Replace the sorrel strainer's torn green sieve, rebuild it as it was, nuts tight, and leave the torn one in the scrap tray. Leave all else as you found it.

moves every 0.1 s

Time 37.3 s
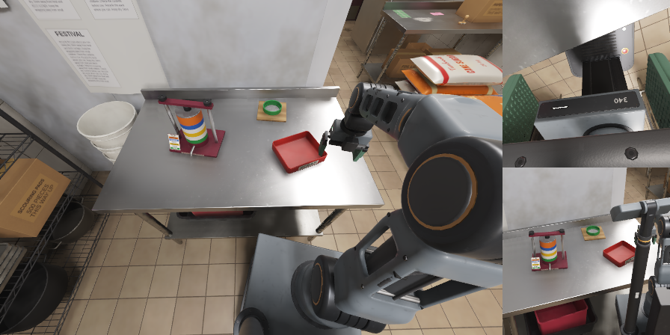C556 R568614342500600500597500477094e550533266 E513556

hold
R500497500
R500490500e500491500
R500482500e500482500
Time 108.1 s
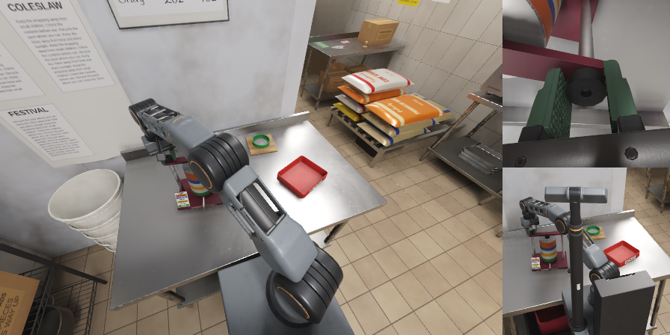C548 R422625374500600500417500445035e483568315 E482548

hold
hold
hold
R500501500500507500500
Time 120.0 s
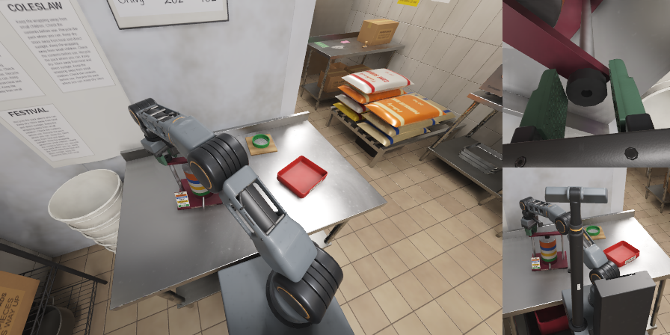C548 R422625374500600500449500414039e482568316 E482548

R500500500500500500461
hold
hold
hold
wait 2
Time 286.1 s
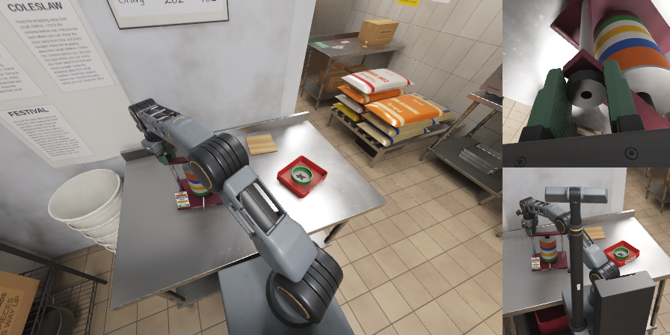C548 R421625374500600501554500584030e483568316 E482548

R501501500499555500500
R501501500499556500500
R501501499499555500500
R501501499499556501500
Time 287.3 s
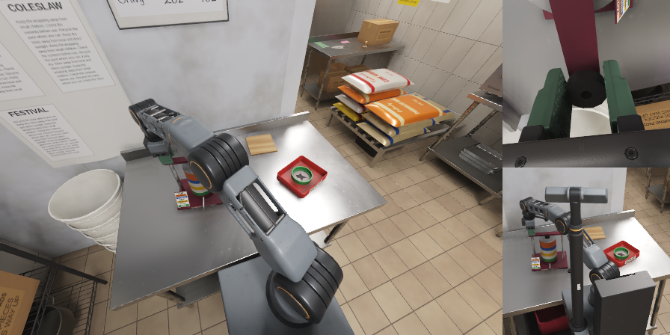C548 R422625374500600500510500400030e483568316 E482548

R500501500500551500500
R500501500499540500500
R500501500500526500500
R500501500500512500500
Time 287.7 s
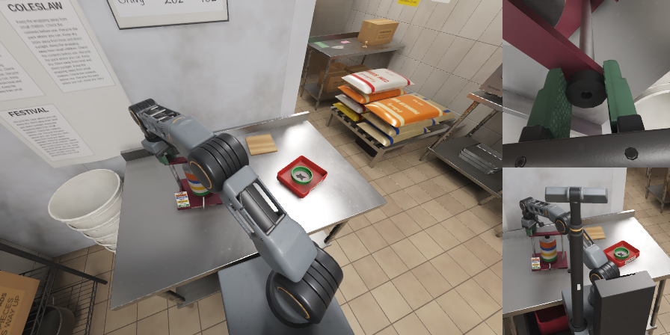C548 R422625374500600500452500412030e483568316 E482548

hold
hold
R500501500500499500510
R500501500500499500509
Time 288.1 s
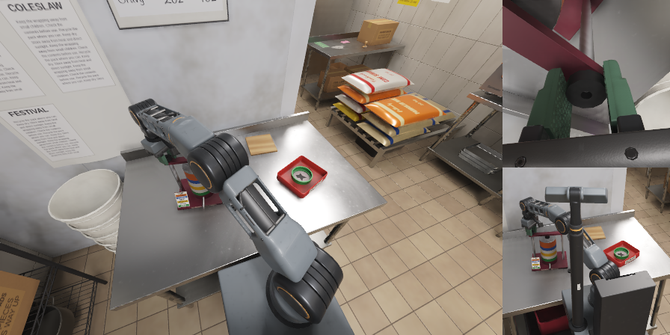C548 R422625374500600500449500414030e483568316 E482548

hold
hold
R500499500500498500500
R500499500500487500500
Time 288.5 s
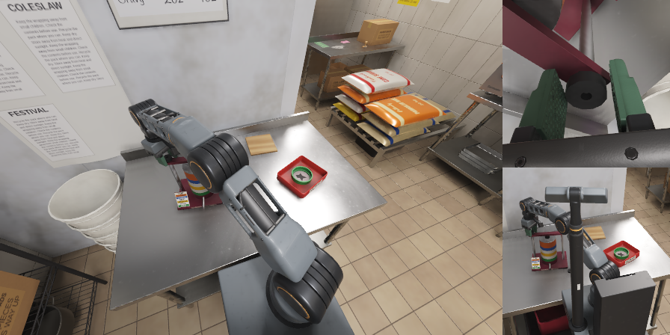C548 R422625374500600500452500412039e483568316 E482548

R500500500500474500500
R500500500500460500500
R500499500500450500500
R500499500500446500500
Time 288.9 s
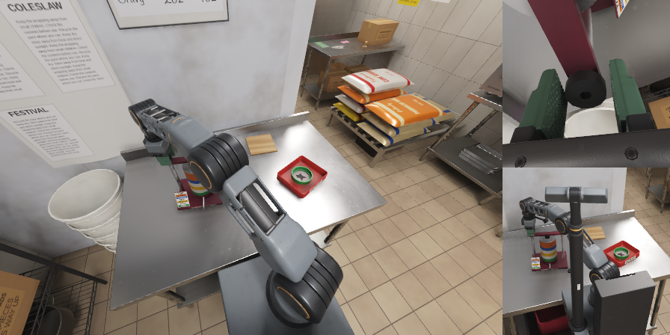C548 R422625374500600500502500400039e483568316 E482548

R500500500500444500500
R500500500500445500500
R500500500500445500500
R501500500500445500500
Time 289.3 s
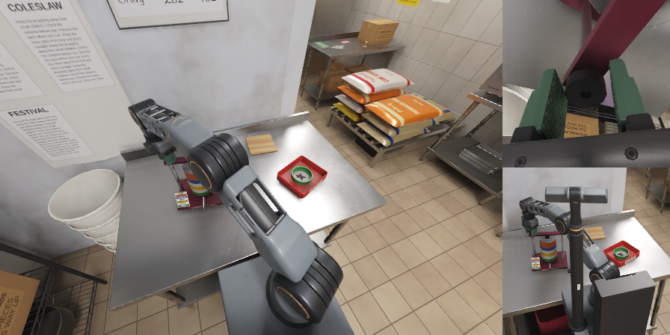C548 R422625374500600500582500442039e483568316 E482548

R501500500500444500500
R500500501500445500500
R500500501500445500500
R500500500500444500500
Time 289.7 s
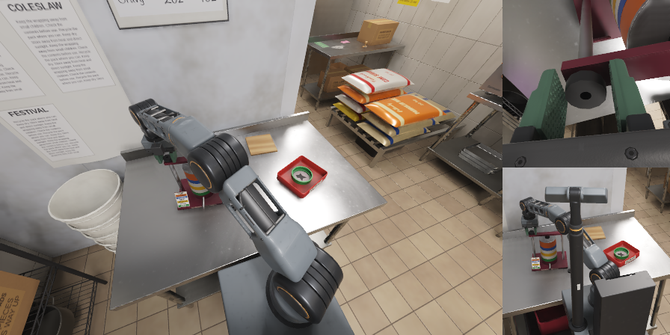C548 R422625374500600500598500521039e483568316 E482548

R500500499500444500500
R500500500500444500500
R500500500500445500500
R500500500500445500500
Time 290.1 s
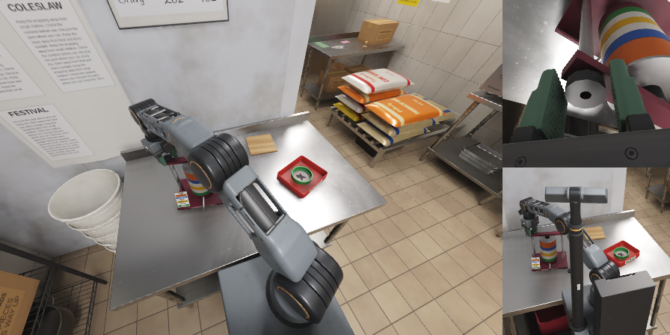C548 R422625374500600500551500586039e483568316 E482548

R500500500500445500500
R500500500500444500500
R500500500501444500500
R501499500501444501500
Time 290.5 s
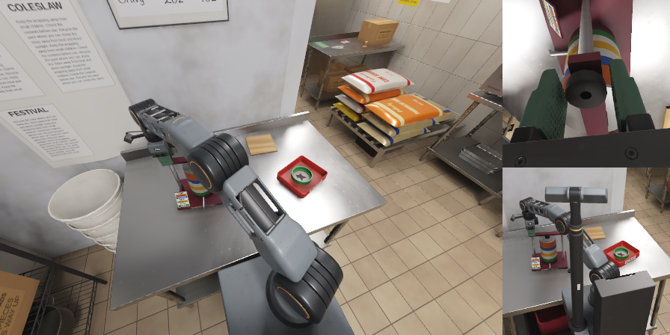C548 R422625374500600500482500598039e483568316 E482548

R500499500500444500500
R500500500500444500500
R500501500500445500500
R501500500500444500500
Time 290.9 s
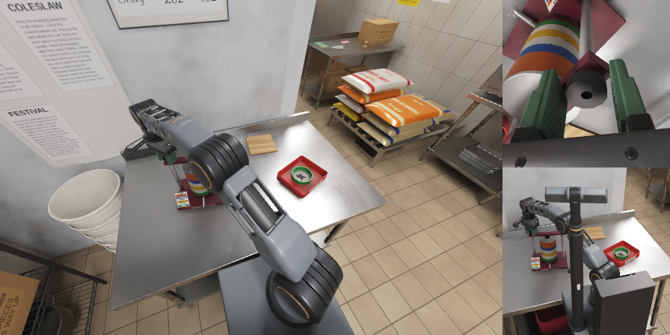C548 R422625374500600500410500543039e483568316 E482548

R500499500500445500500
R500500500500445500500
R500500500501446501500
R500500500501455501500
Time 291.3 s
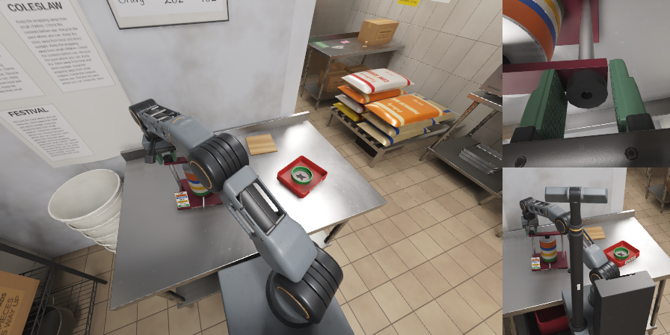C548 R422625374500600500406500466039e483568316 E482548

R500499500500466500500
R500500500500481500500
R500500500500493500500
hold
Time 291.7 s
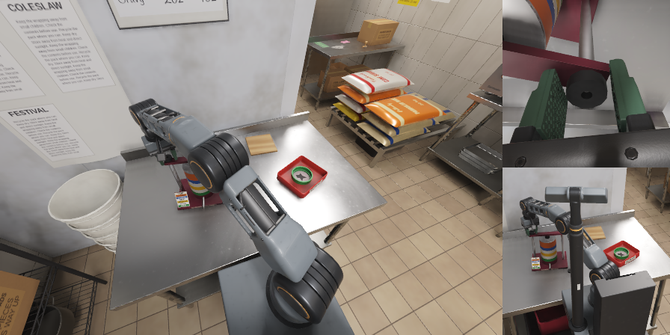C548 R422625374500600500417500444039e483568316 E482548

R500500500500500500461
hold
hold
hold
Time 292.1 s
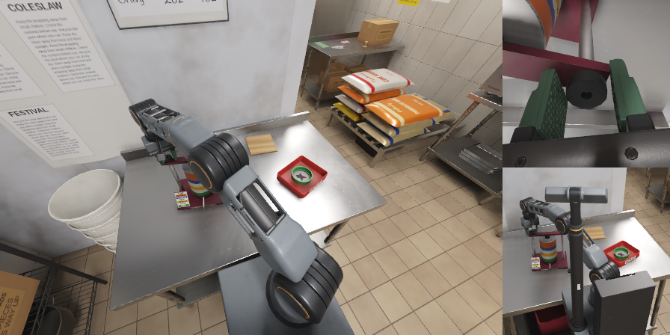C548 R422625374500600500417500444035e483568316 E482548

hold
hold
R500500500500502500500
R500500500500513500500
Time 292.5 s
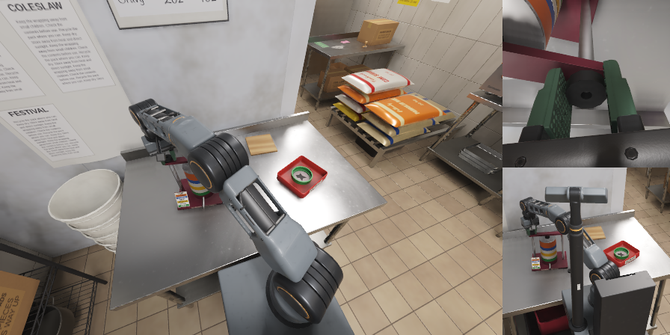C548 R422625374500600500415500447030e483568316 E482548

R500500500500526500500
R500500500500540500500
R500500501500550500500
R500500501499555500500
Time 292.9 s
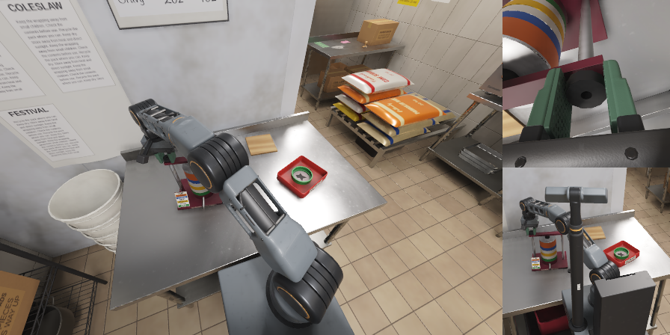C548 R422625374500600500400500507030e483568316 E482548

R501500501499555500500
R501500500500556500500
R501500500500556500500
R501500500499556500500
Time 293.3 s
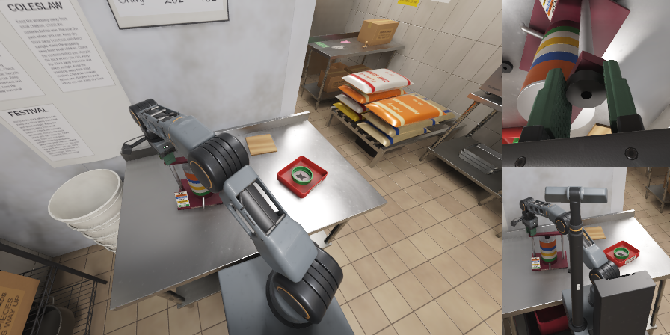C548 R422625374500600500438500578030e483567315 E482548

R501500500499556500500
R501500500499556500500
R501500500499556500500
R501500500499555500500
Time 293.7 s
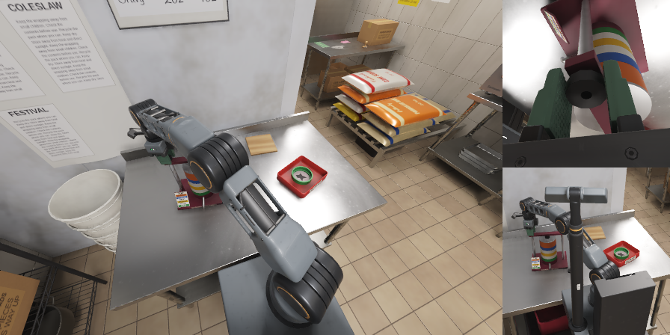C548 R422625374500600501516499599030e483568315 E482548

R501500500499555500500
R501500500499556500500
R501500500499555500500
R501500500499555501500
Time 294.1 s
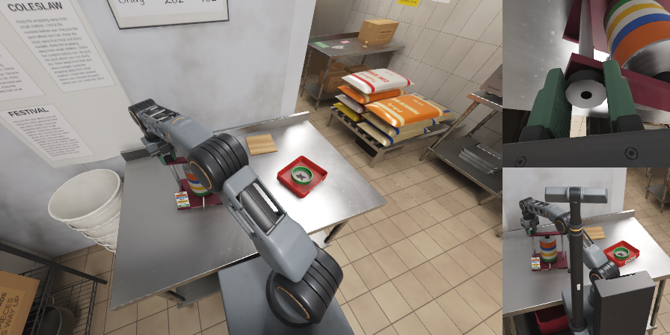C548 R422625374500600501583499556030e483568316 E482548

R501500500499556501500
R501500500499556501500
R501500499499556501500
R501500499499556501500
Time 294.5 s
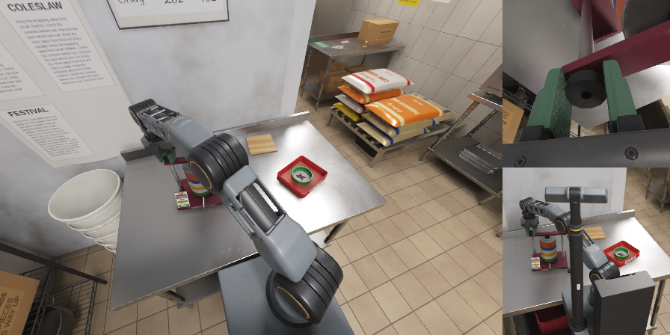C548 R422625374500600500597500476030e483568316 E482548

R501500500500555501500
R500500500500555500500
R500500500500556500500
R500500500500556500500
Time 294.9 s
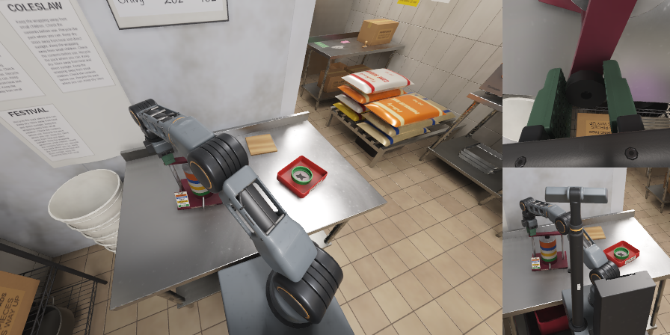C548 R422626374500600500549500413030e482568316 E482548

R500500500500555500500
R500500500500556500500
R500500500500554500500
R500500500500546500500
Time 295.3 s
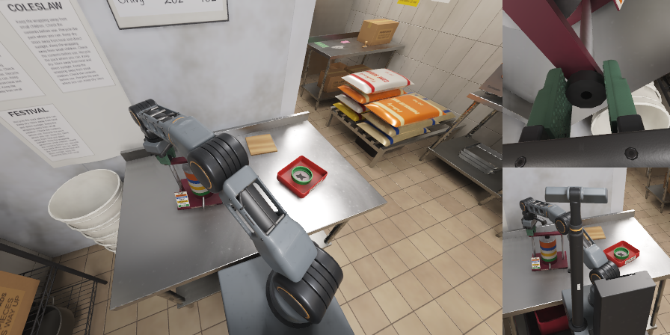C548 R422626374500600500471500404030e483568316 E482548

R500500500500534500500
R500500500500519500500
hold
hold
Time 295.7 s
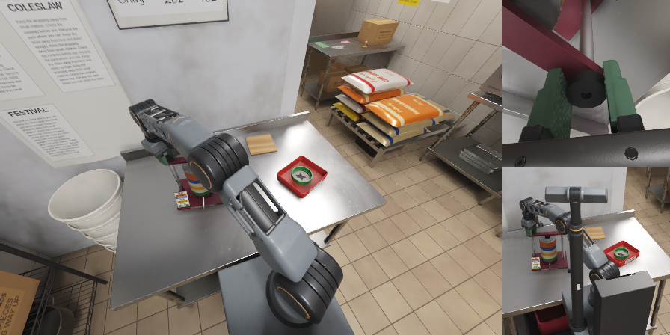C548 R422626374500600500449500414030e483568316 E482548

R500500500500500500510
R500500500500500500509
hold
hold
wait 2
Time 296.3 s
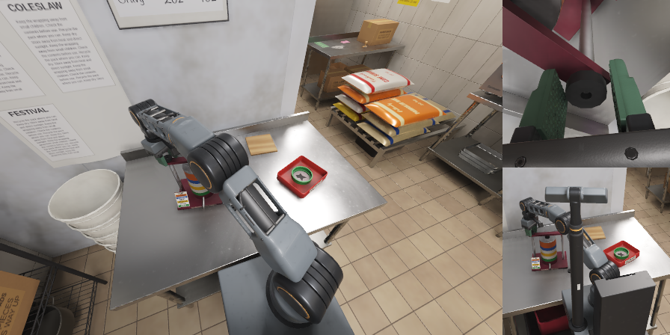C548 R422626374500600500449500414039e483568316 E482548

R500500500500498500500
R500500500500488500500
R500500500500474500500
R500500500500460500500
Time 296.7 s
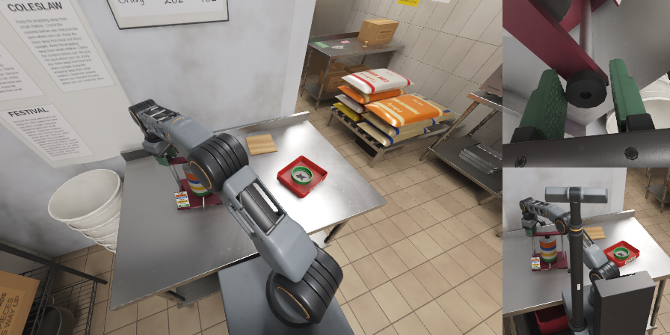C548 R422626374500600500474500404039e482568316 E482548

R501500500500450500500
R501500500500445500500
R500500500500444500500
R500500500500444500500
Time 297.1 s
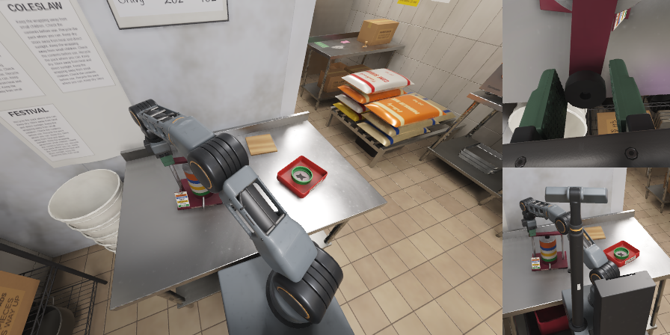C548 R422626374500600500552500414039e483568316 E482548

R500500500500445500500
R500500501500445500500
R500500501500444500500
R500500500500444500500
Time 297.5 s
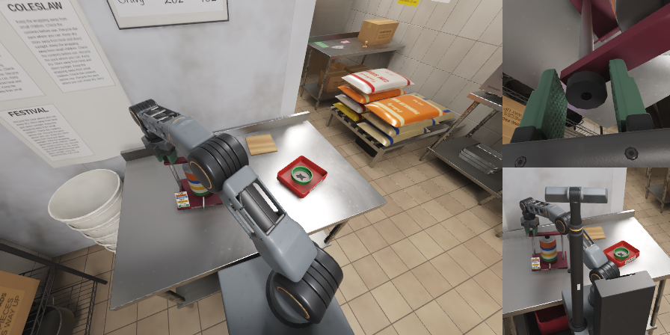C548 R422626374500600500598500480039e483568316 E482548

R500499499500445500500
R500499500500445500500
R500500500500444500500
R501501500500444500500
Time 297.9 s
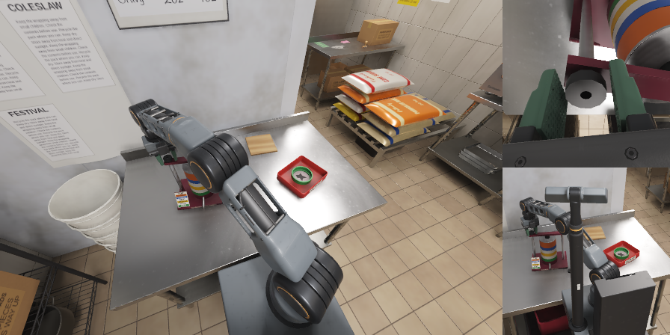C548 R422626374500600500581500558039e483568316 E482548

R500500500500445500500
R500499500500445500500
R500500500500444500500
R500500500500444500500
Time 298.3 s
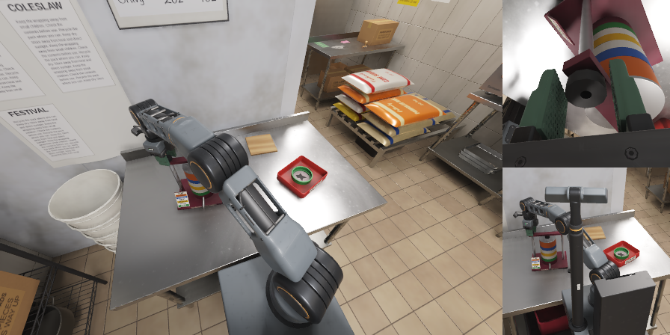C548 R422626374500600500522500597039e483568316 E482548

R500500500501444500500
R500500500501444501500
R500500500500445500500
R501500500500445500500
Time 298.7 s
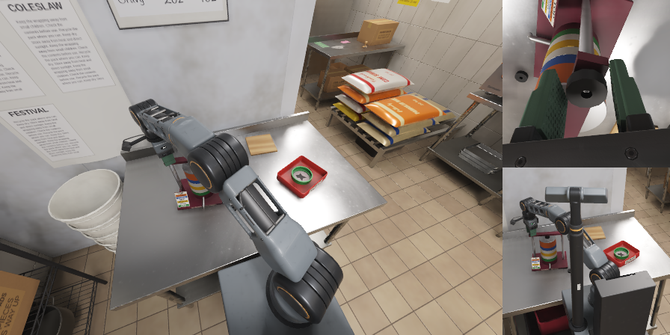C548 R422626374500600500435500576039e482568316 E482548

R500500500500444500500
R500499500500445500500
R500500500500445500500
R500500500500444500500
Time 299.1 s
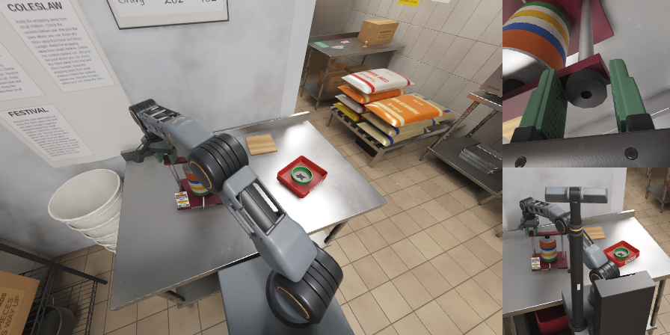C548 R422626374500600500400500503039e482568316 E482548

R500500500501446500500
R500500500501455501500
R500500500500467500500
R501499500500482500500
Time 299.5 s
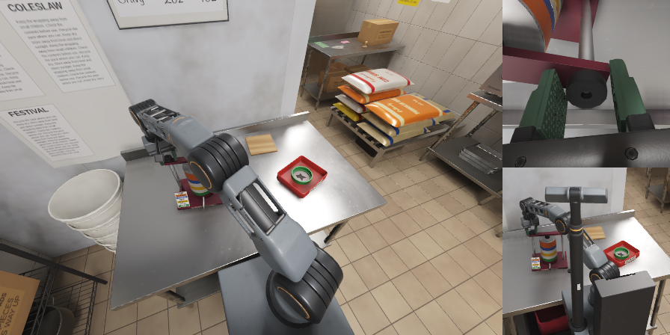C548 R422626374500600500415500447039e482568316 E482548

R500500500
R500500500500499500500
R500500500500500500461
hold
hold
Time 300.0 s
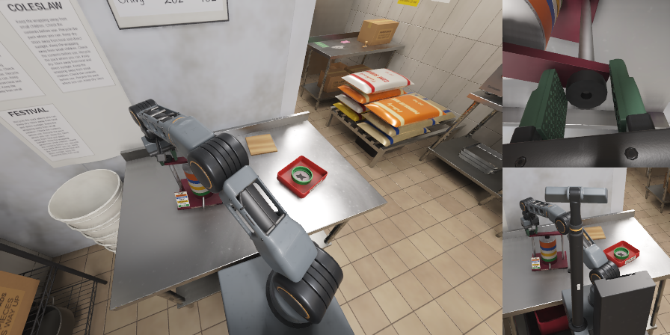C548 R422626374500600500417500445039e483568316 E482548

hold
hold
hold
R500500500500502500500
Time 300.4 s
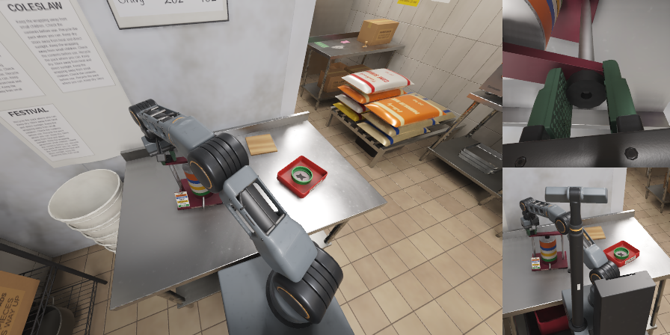C548 R422626374500600500417500445029e483568316 E482548

R500500500500513500500
R500500500500526500500
R500500501500540500500
R500500501499550500500
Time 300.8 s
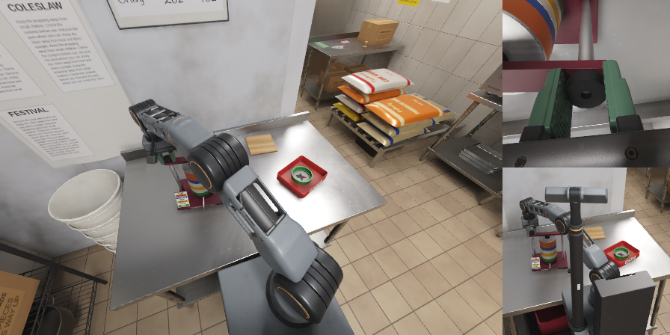C548 R422626374500600500402500478029e483568316 E482548

R501500500499554500500
R501500500499556500500
R501500500499556500500
R500500500499556500500
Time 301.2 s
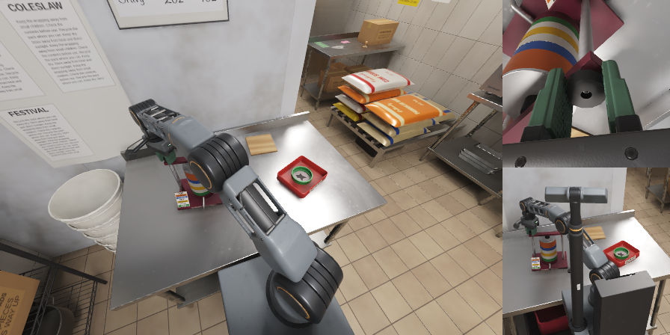C548 R422626374500600500417500556029e483568316 E482548

R500500500499556500500
R501500500499556500500
R501500500499556500500
R501500500499556500500
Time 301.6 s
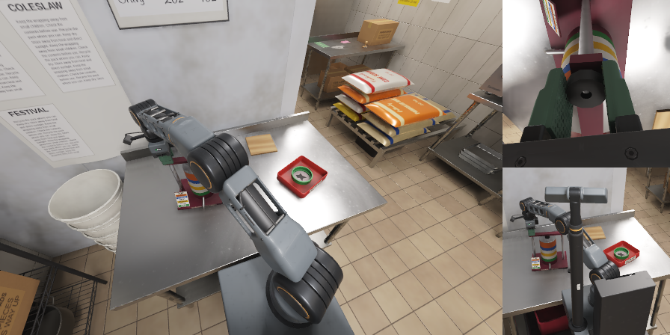C548 R422626374500600500485500599029e483568316 E482548

R501500500499556500500
R501500500499555500500
R501500500499556500500
R501500500499556500500
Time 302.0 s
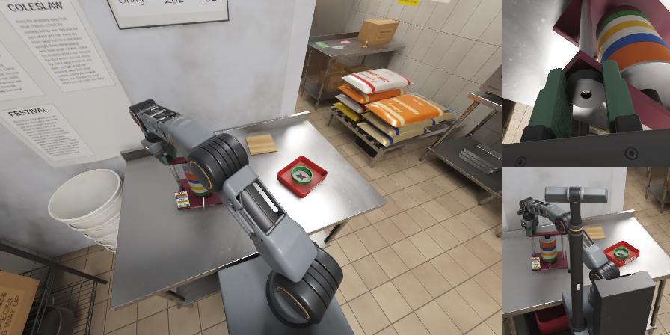C548 R422626374500600500562500578029e483568316 E482548

R501500500499556500500
R501500500499555501500
R501500500500555501500
R500500500500555501500
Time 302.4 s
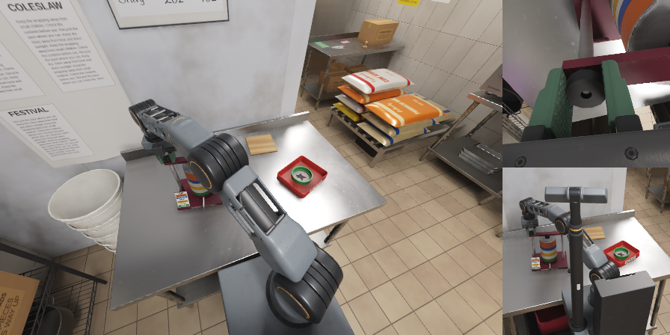C548 R422626374501600500600499507029e483568316 E482548

R500500500499556501500
R501500500499556501500
R501500500500555501500
R501500500500555501500
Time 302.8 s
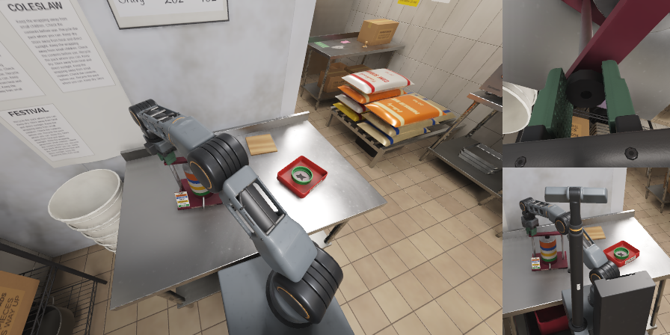C548 R422626374500600500579500439029e483568316 E482548

R501500500500556501500
R500501500500556501500
R500501500500556500500
R500501500500553500500
